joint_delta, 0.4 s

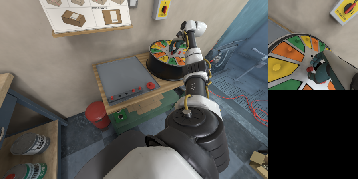R joints 51 67 50 54 -77 -17, 421 -769 986, 0 0 -100, 93 -38 0, 26, tips 15 26 125, 23 67 126, 6 67 126, -10 39 65, -21 39 59. Torso joints 281. Base. Head -40 49. Camera 93 -57 1371, 44 -42 -80, -63 -77 5

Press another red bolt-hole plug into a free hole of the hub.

R534486577481425532499t500500500i500501500m500500500r500501501l500500499 B500500500 E500500
